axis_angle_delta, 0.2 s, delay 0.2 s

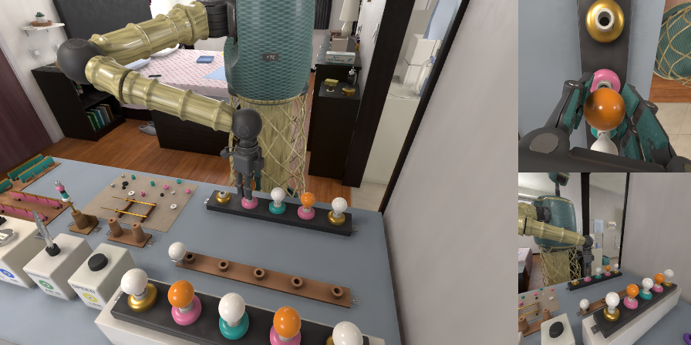R 602 -81 95, 0 0 -100, -85 52 0, 41. Camera 1251 -50 656, -79 0 -61, 1 100 -1

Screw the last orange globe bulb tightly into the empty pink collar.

position: 0.0 0.1 -1.0; gripper: 3.6
